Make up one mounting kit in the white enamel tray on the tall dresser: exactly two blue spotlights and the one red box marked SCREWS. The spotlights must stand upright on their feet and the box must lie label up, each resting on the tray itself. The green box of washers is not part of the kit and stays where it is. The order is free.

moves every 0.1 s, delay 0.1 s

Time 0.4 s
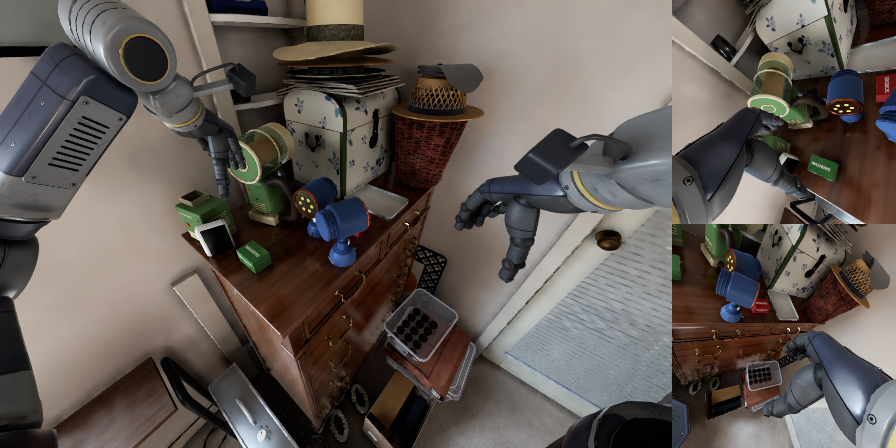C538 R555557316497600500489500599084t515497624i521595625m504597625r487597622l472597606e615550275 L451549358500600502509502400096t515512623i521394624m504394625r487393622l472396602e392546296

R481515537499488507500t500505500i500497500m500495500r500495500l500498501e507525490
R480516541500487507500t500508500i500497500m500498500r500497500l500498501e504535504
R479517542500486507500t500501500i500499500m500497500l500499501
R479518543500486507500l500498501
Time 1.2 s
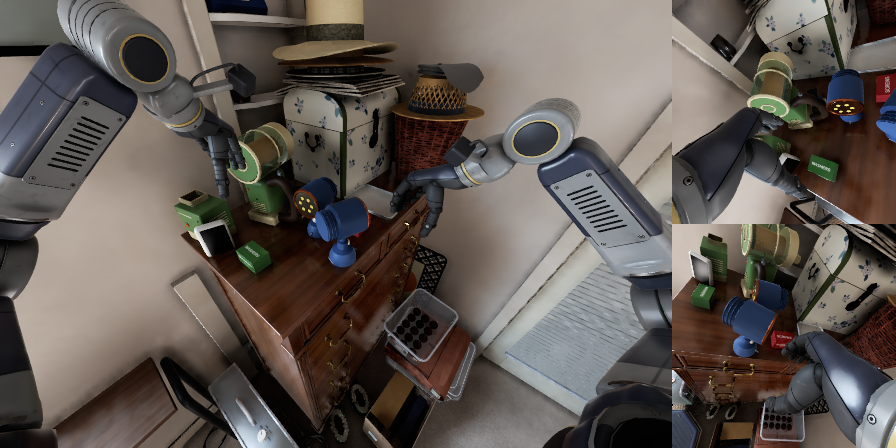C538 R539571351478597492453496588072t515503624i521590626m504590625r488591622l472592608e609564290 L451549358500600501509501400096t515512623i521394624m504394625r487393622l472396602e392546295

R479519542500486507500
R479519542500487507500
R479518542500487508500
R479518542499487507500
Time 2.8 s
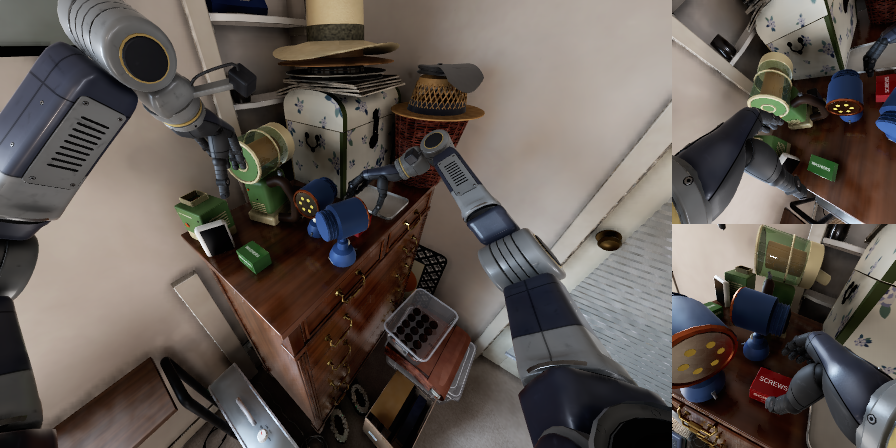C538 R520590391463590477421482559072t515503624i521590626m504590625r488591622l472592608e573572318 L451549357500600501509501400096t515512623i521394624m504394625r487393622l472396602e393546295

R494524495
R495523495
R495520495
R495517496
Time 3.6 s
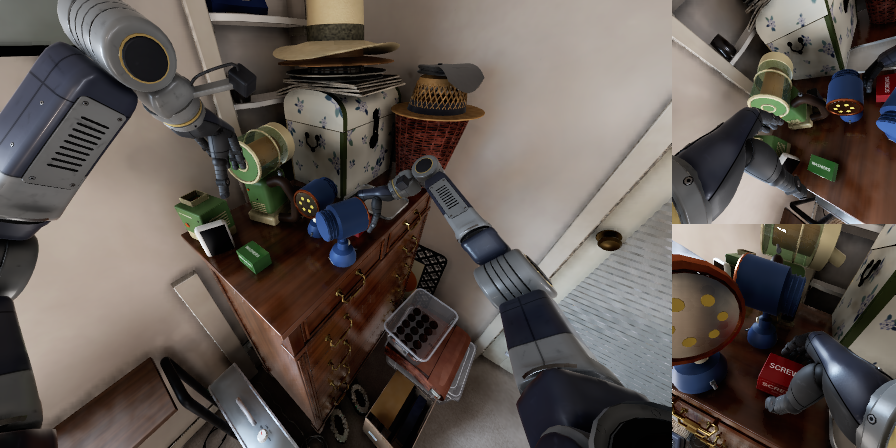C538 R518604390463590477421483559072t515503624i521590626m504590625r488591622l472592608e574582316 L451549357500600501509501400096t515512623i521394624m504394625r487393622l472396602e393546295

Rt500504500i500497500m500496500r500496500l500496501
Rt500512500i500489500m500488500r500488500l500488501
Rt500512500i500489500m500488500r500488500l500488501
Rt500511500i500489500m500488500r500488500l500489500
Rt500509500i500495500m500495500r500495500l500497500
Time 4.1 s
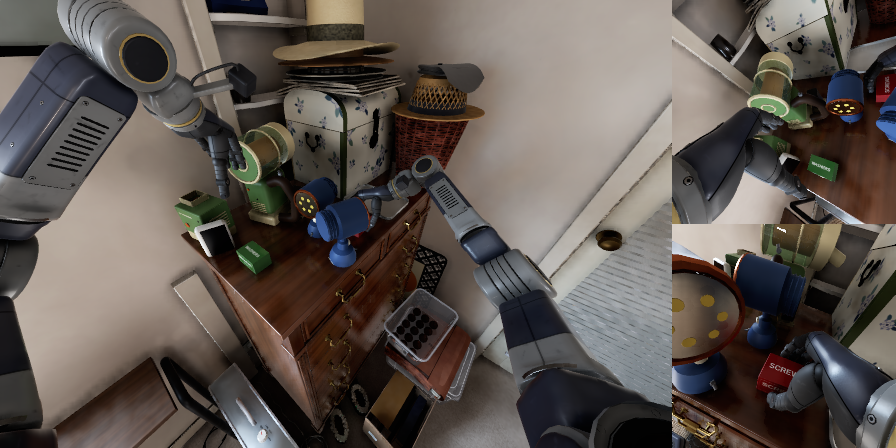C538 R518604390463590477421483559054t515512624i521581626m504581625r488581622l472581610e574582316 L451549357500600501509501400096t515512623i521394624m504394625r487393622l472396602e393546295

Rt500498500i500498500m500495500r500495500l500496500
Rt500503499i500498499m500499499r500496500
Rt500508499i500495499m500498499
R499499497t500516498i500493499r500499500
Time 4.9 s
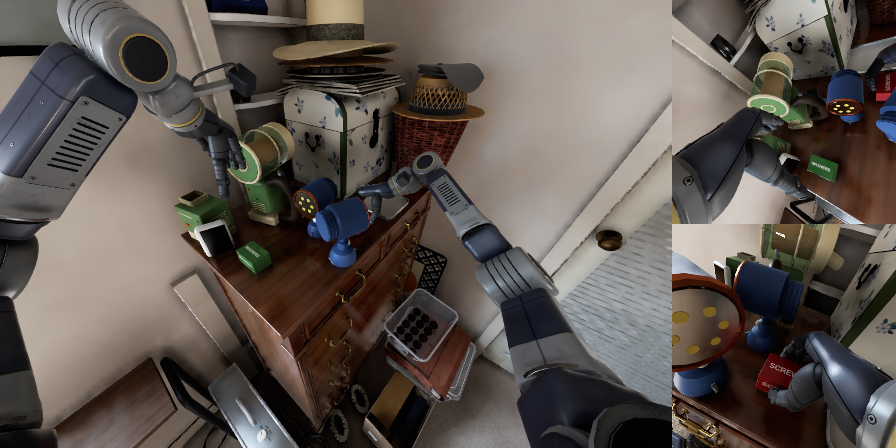C538 R518600390463590477421483558045t516516624i521577625m504576625r487575622l472575610e574578317 L451549357500600501509501400096t515512623i521394624m504394625r487393622l472396602e393546295

R498489497r500499500l501500500
hold
R499500498
hold
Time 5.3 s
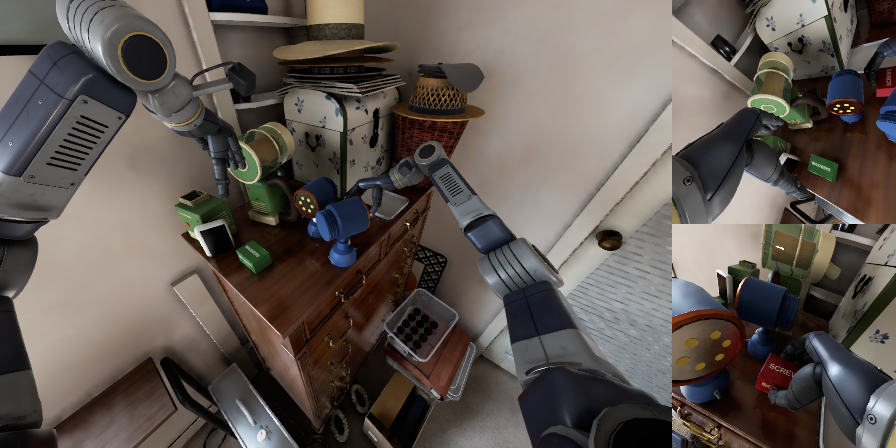C538 R518595389463590476420483558045t515515624i521576625m504575625r487575622l473575610e574576317 L451549357500600501509501400096t515512623i521394624m504394625r487393622l472396602e393546295

hold
hold
R498500497
R497500496
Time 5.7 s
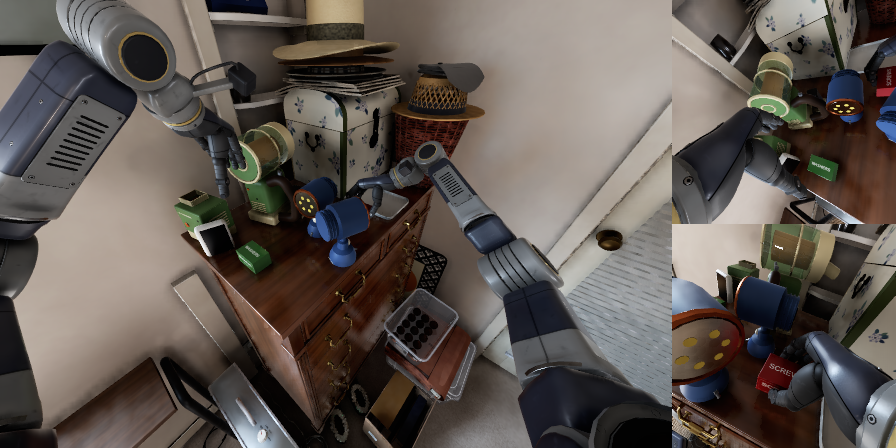C538 R518595389463590476420482558045t515515624i521576625m504575625r487575622l473575610e574576317 L451549357500600501509501400096t515512623i521394624m504394625r487393622l472396602e393546295

hold
hold
R501500500500504499500
R504500503500508499500
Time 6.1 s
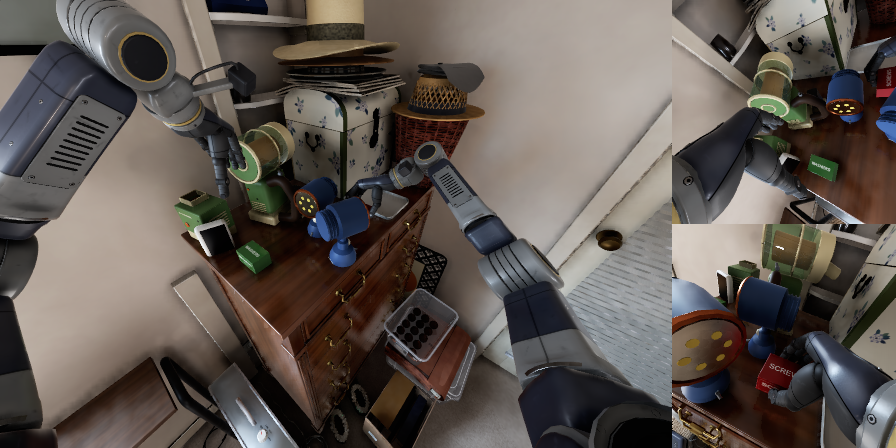C538 R517595389463590476421483559045t515515624i521576625m504575625r487575622l473575610e574577317 L451549357500600501509501400096t515512623i521394624m504394625r487393622l472396602e393546295

R508500506500512500500
R511500510500516500500
R512500511500518500500
R512500511500519500500
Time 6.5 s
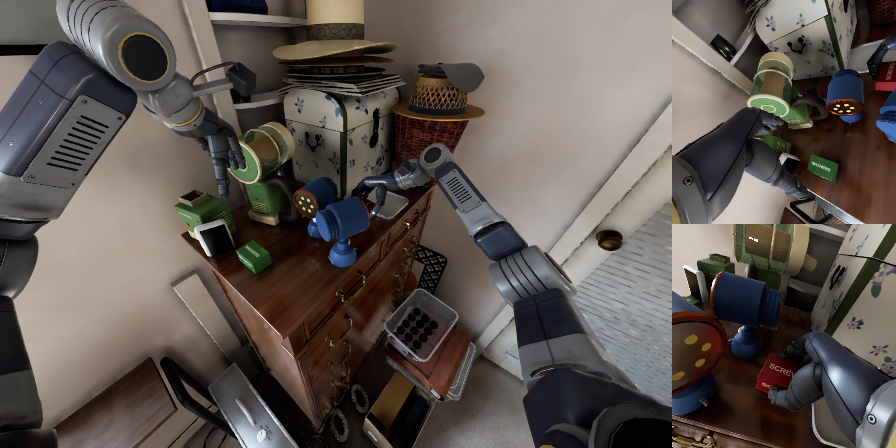C538 R522595394458590486437483576045t515515624i521576625m504575625r487575622l473575610e580579314 L451549357500600501509501400096t515512623i521394624m504394625r487393622l472396602e393546295

R512500512500519500500
R511499512500519499500e517500489
R511500511500519499500e517498490
R511499512500519500500
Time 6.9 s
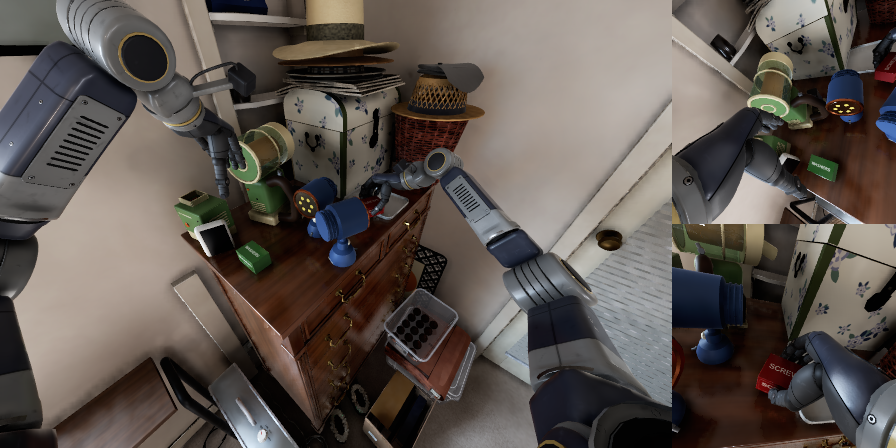C538 R527595400457590497458483589045t515515624i521576625m504575625r487575622l473575610e584580311 L451549357500600501509501400096t515512623i521394624m504394625r487393622l472396602e392546295

R511499512500519500500
R511499511500519500500
R511500511500519500500
R511499512500519499500
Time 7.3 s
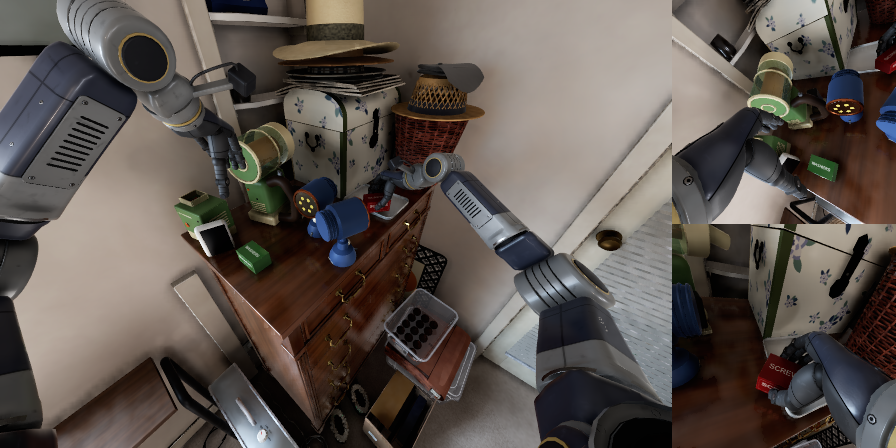C538 R533595407457590509485483597045t515515624i521576625m504575625r487575622l473575610e588578310 L451549357500600501509501400096t515512623i521394624m504394625r487393622l472396602e392546295

R510499512500519499500
R509500511500519500500
R510500511500519500500e504495498
R510499511500519500500
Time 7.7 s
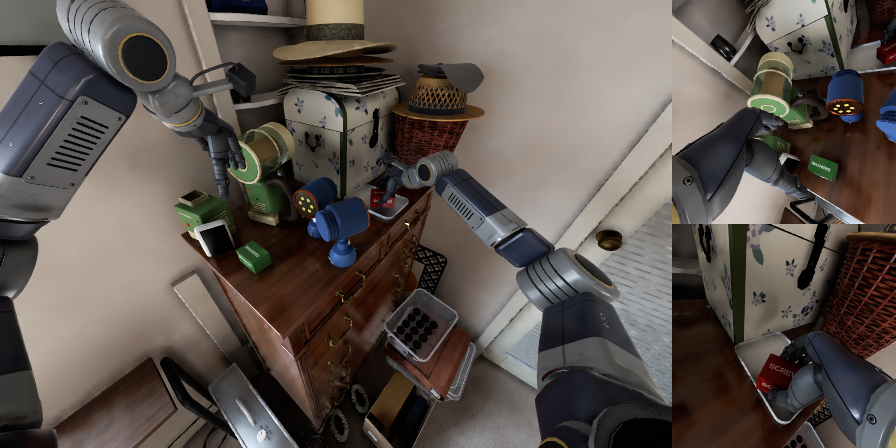C538 R539595413462590521513483598045t515515624i521576625m504575625r487575622l473575610e588576310 L451549357500600501509501400096t515512623i521394624m504394625r487393622l472396602e392546295

R510499512500519500500
R510500512500519500500t499515497m500497500r501498500l500501500
R510500512500519500500
R509501512500519500500
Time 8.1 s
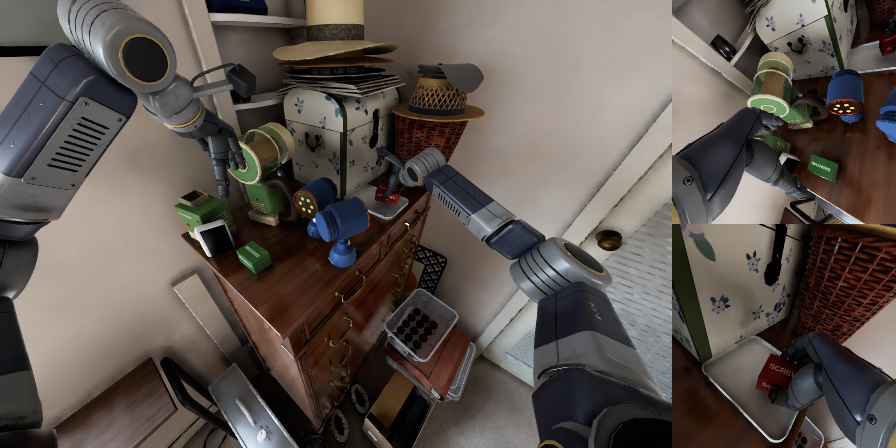C538 R545595420469590531541483590045t515515624i521576625m504576625r488575622l473575610e585572313 L451549357500600501509501400096t515512623i521394624m504394625r487393622l472396602e392546295

R510502512500518500500
R510504512500515499500
R509509510500510499500e495499503
R507513508
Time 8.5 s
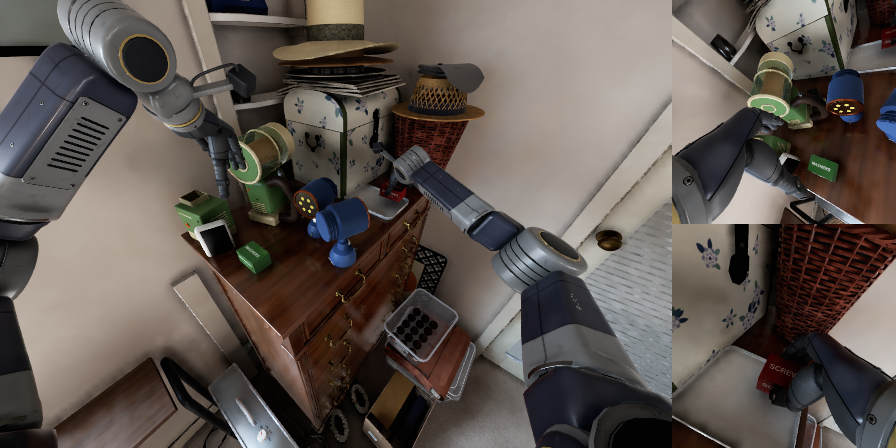C538 R551597427479590538562483576045t514515624i521576625m504576625r488575622l473576610e577569317 L451549357500600501509501400096t515512623i521394624m504394625r487393622l472396602e393546295

R504509504500501500500
hold
hold
hold
hold
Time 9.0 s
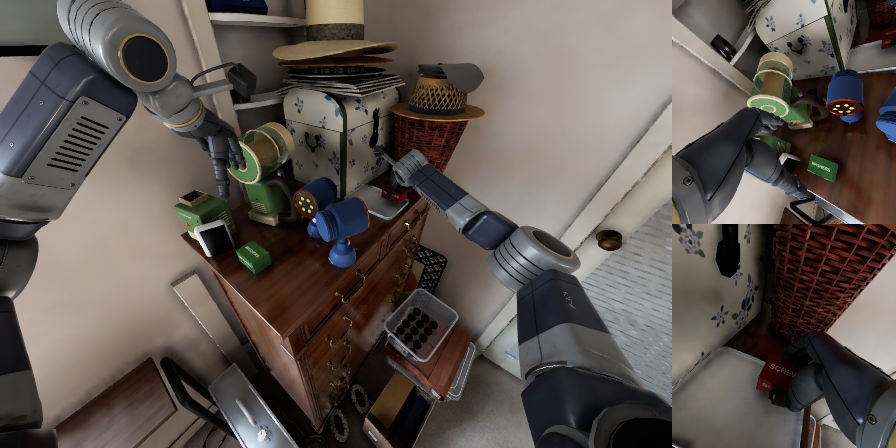C538 R552600428479590538563483576045t514515624i521576625m504576625r488575622l473576610e576570317 L451549357500600501509501400096t515512623i521394624m504394625r487393622l472396602e392546295

Rt501515498i499493499
R497500498
hold
hold
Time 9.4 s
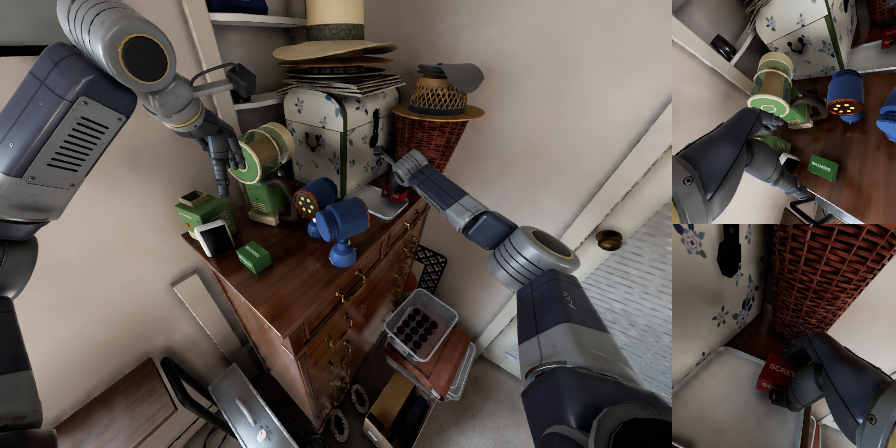C538 R552599428479590538563483576045t515516624i520576625m504576625r488575622l473576610e576570317 L451549357500600501509501400096t515512623i521394624m504394625r487393622l472396602e393546295

hold
R498503498
R498507497
R498509497
R499509498t501511499i500494500r500498499
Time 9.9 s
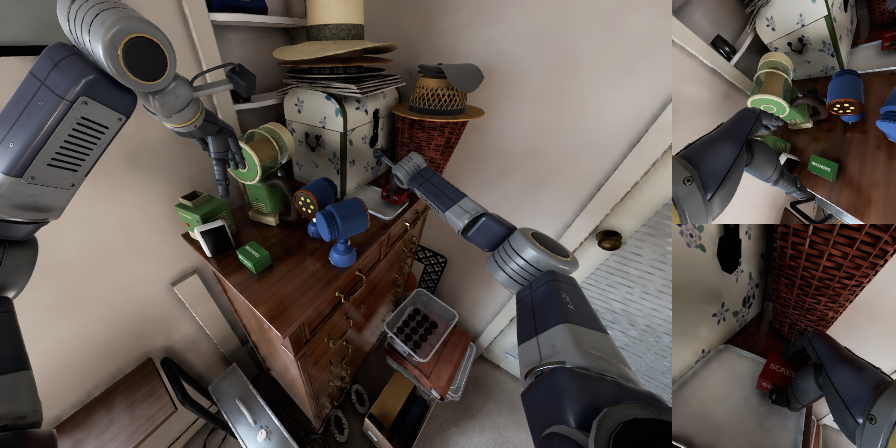C538 R552601428479590538563483576045t515516624i520576625m504576625r488575622l473576610e576571317 L451549357500600501509501400096t515512623i521394624m504394625r487393622l472396602e393546295

Rt500504500i500498500m500499500r500499500
Rt500499500i500501500m500501500r500501500l500501500
Rt500498500i500502500m500503500r500503500l500503500
Rt500497500i500503500m500504500r500504500l500504500
Rt500496500i500504500m500505500r500505500l500505500
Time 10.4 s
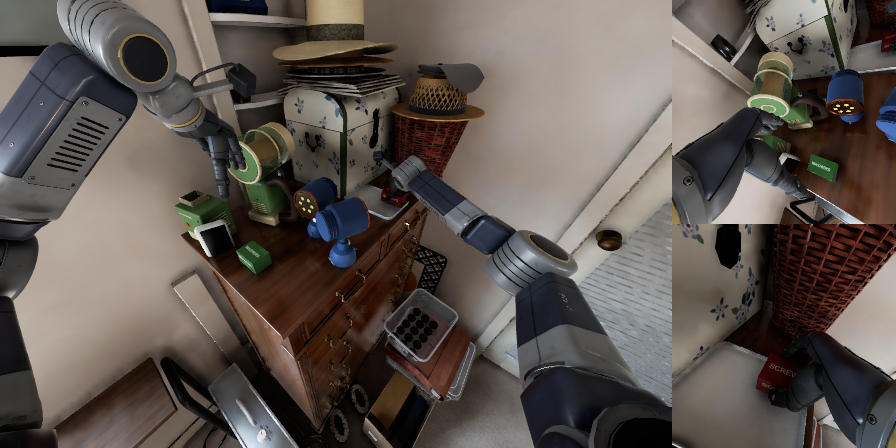C538 R552603428479590538563483576049t515514624i521578625m504577626r488576622l473577610e576572317 L451549357500600501509501400096t515512623i521394624m504394625r487393622l472396602e393546295

Rt500495500i500506500m500506500r500508500l500505500
Rt500497500i500504500l500504500
Rl500504500
Rl500504500
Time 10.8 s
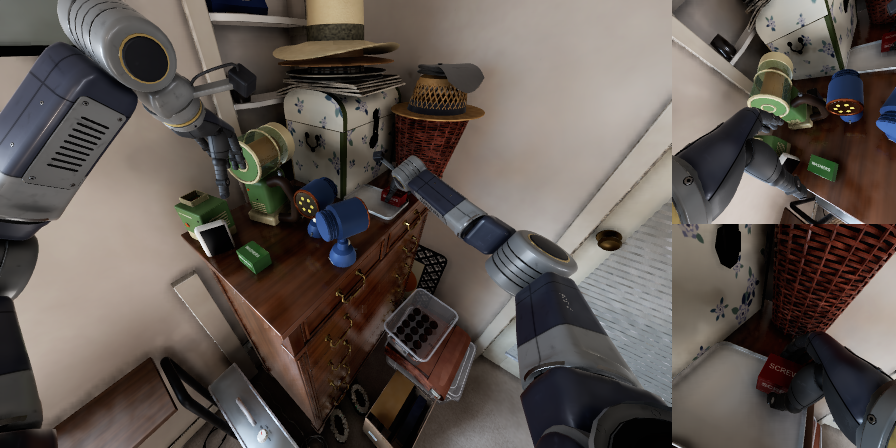C538 R552603428479590538563483576060t515509624i521584626m504584626r488585622l473584610e576572317 L451549357500600501509501400096t515512623i521394624m504394625r487393622l472396602e393546295

hold
hold
R499492496t500493500i500508500m500508500r500508500l500505499
R500482492t500484500i500517500m500517500r500514500l500512496
R498473485501498499500t500482499i500521498m500521499r500518500l500515494
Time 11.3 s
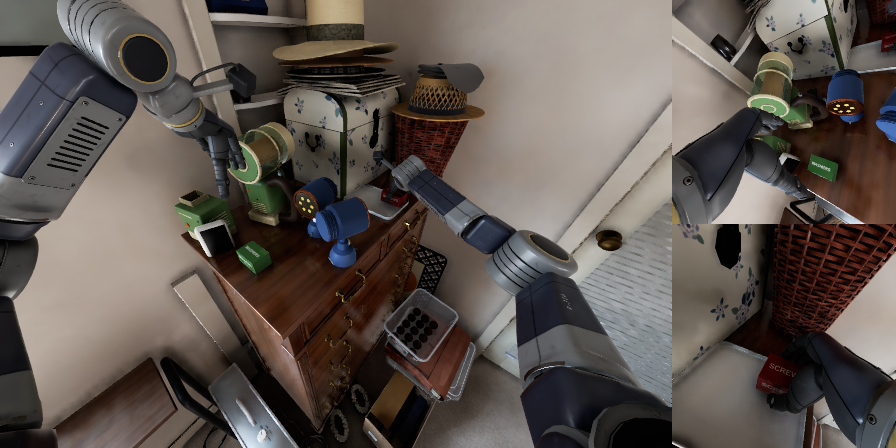C538 R552601427479590538563483576067t515506624i521588626m504588626r488589622l473590609e577571317 L451549357500600501509501400096t515512623i521394624m504394625r487393622l472396602e393546295

R494469477502495498500t500485498m500515499l500512494e528492486
R489472466504490496500r500508500
R484479457505487494500r500504500
R481484454506486493500l499503498e538508472
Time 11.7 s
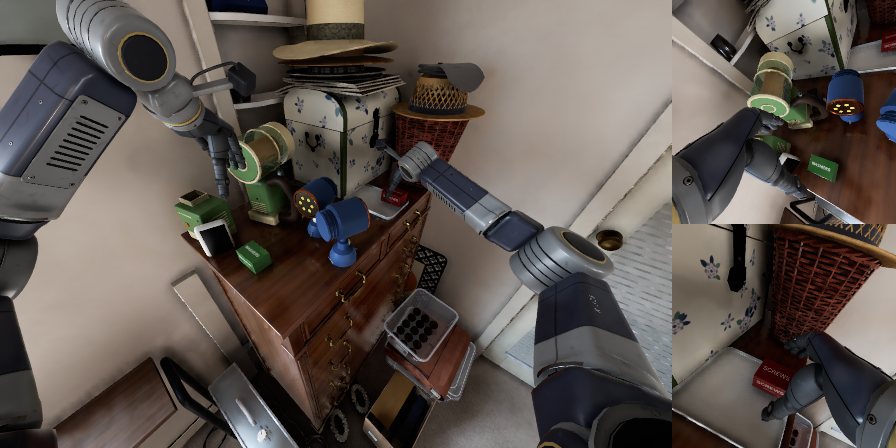C538 R551589419479589540556478580096t515489623i521606624m504606625r488605622l473601604e585568313 L451549357500600501509501400096t515512623i521394624m504394625r487393622l472396602e393546295

R479486454506485493500e536504471
R478487454506484493500
R478487453506484493500
R479487453506485493500e528504469
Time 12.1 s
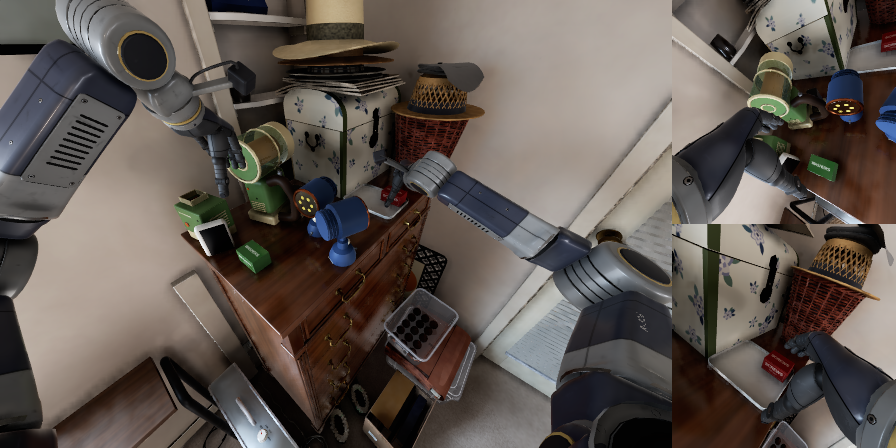C538 R543582399479587544535464587096t515488623i521606624m504606625r488607622l473601604e597568304 L451548357500600501509501400096t515512623i521394624m504394625r487393622l472396602e393545295

R479487453506485493500e527502468
R478486454506484493500e525501468
R476487455506484493500e523501469
R474486457506484493500e520499471
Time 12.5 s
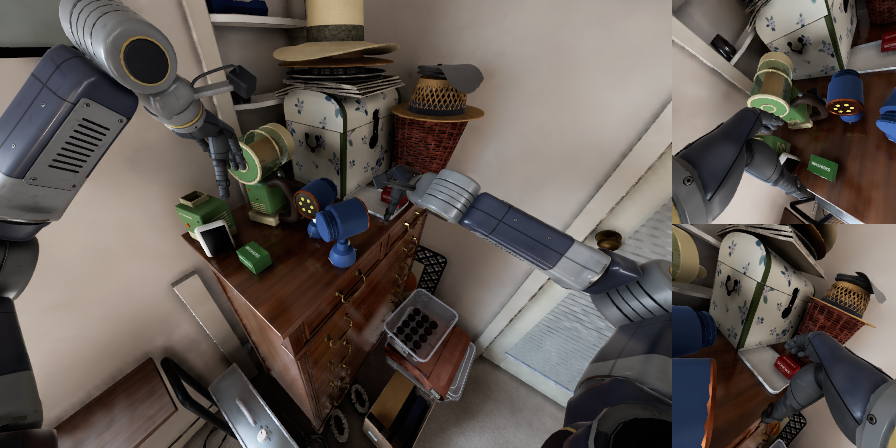C538 R535576380478585548511453588096t515488623i521606624m504606625r488607622l473601604e604568296 L451549358500600501509501400096t515512623i521394624m504394625r487393622l472396602e392546295

R472487459506485493500e520499472
R470487462506485493500
R468488464505485493500
R466488466505485493500
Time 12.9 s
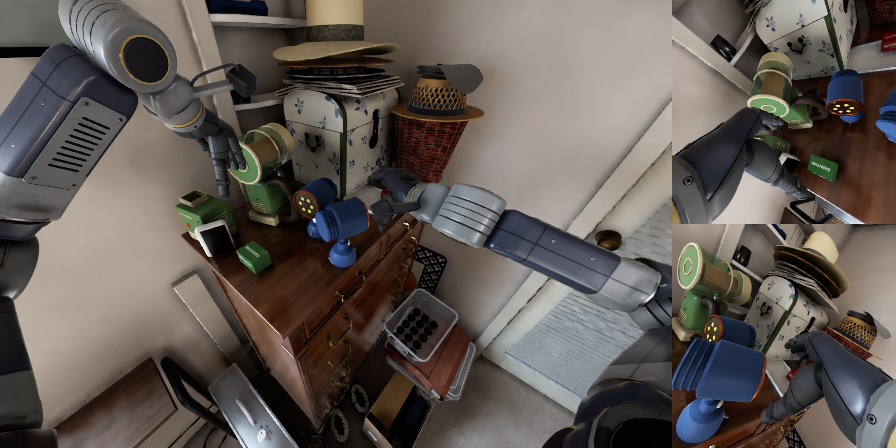C538 R524569362475582552486444582096t515488623i521606624m504606625r488607622l473601604e607563292 L451549358500600501509501400096t515512623i521394624m504394625r487393622l472396602e392546295

R467489470505486493500e509495485
R473493478504490495500e512499484
R480497486502493497500
R489499493501496498500
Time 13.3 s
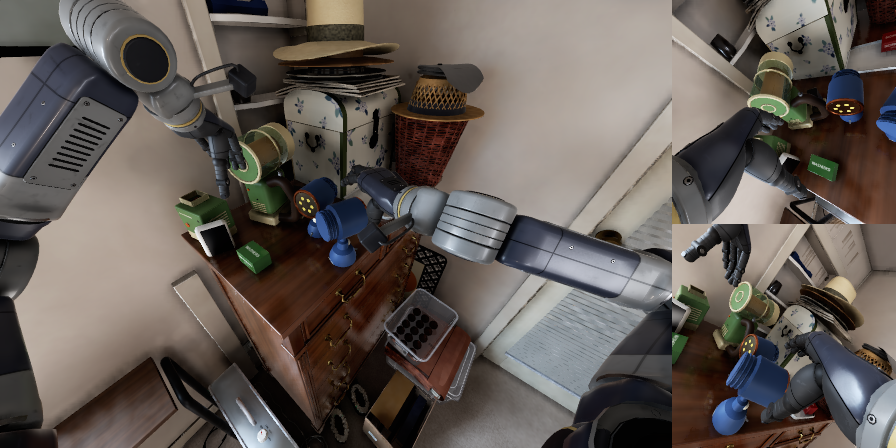C538 R511563349472580553464440572096t515488623i521606624m504606625r488607622l473601604e605556296 L451549358500600501509501400096t515512623i521394624m504394625r487393622l472396602e393546295

hold
R497502499
hold
hold
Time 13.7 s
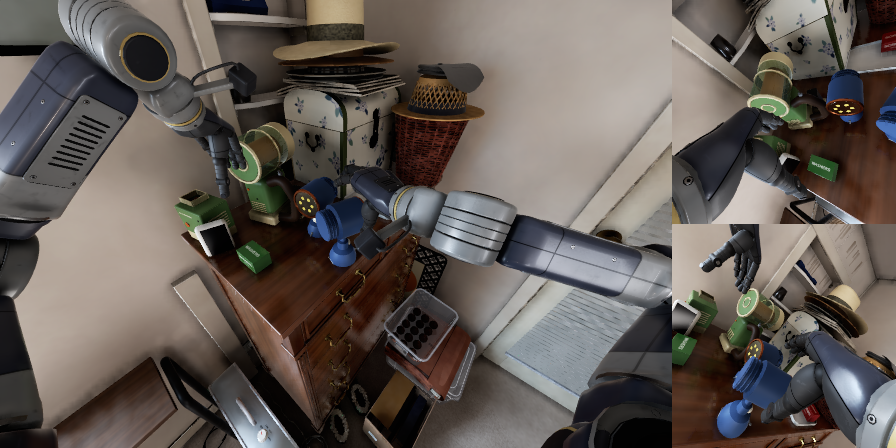C538 R510563348471580553462440570096t515488623i521606624m504606625r488607622l473601604e604555296 L451549358500600501509501400096t515512623i521394624m504394625r487393622l472396602e393546295

hold
R496503499
R496504500
hold
hold
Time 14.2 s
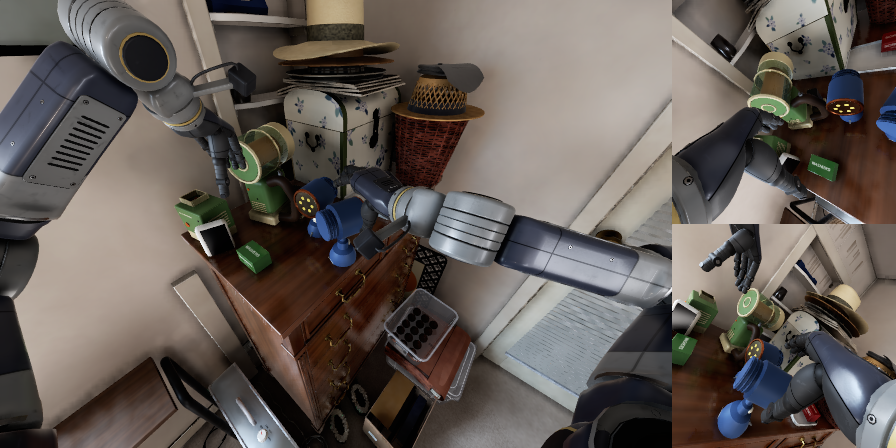C538 R509563349471580553462440570096t515488623i521606624m504606625r488607622l473602604e604556296 L451549358500600501509501400096t515512623i521394624m504394625r487393622l472396602e393546295

hold
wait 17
R495508503
R492516508
R490522513
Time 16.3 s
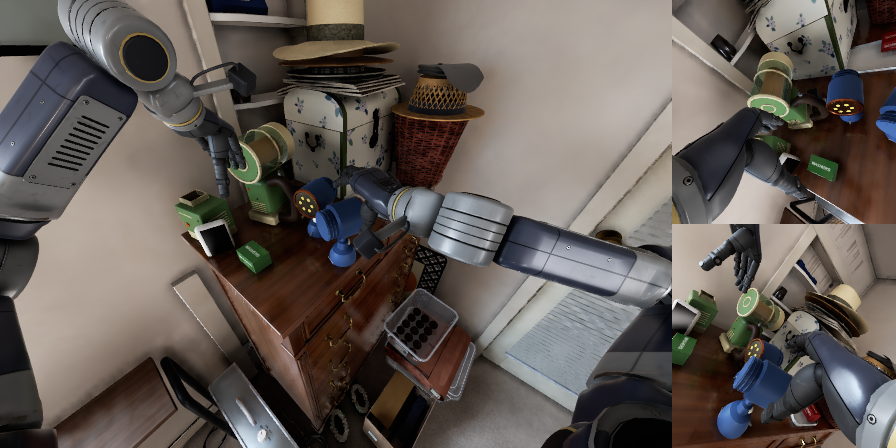C538 R509564349471580553462440570096t515488623i521606624m504606625r488607622l472603603e604557297 L451549358500600502509502400096t515512623i521394624m504394625r487393622l472396602e393546295

R489525515e510526487
R489524514e510524487
R490521511e510521486
R492517509
